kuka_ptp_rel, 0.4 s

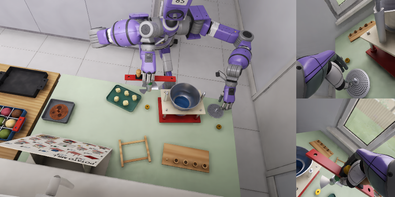R joints 155 54 -79 110 83 -100 63, 515 -215 335, 0 0 -100, 98 -18 0, 23, tips 15 26 124, 21 64 125, 4 64 125, -12 64 122. L joints 123 61 -87 105 68 -59 37, 597 237 88, -1 -1 -100, -98 22 1, 35, tips 15 -22 124, 22 -72 125, 4 -72 125, -13 -73 122. Torso joints 256. Base. Camera 1046 -386 1034, -50 17 -85, 21 98 7

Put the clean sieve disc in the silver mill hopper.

R: PTP_REL {A1 0.00, A2 -0.06, A3 -0.01, A4 -0.04, A5 -0.01, A6 0.00, A7 0.01}
R: GRIP(8.3)
L: PTP_REL {A1 -1.24, A2 -0.09, A3 -0.32, A4 -0.19, A5 -1.14, A6 1.16, A7 0.41}
L: GRIP(35.6)
